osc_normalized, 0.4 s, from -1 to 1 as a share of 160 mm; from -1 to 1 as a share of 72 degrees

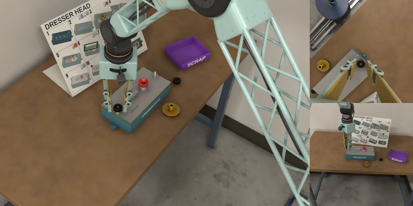R 834 -190 108, 1 0 -100, 78 62 1, 40. Camera 202 599 1249, 35 -57 -74, -81 -58 7

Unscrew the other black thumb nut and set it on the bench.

[0.000, 0.000, 0.000, 0.006, 0.000, -0.479, 0.55]
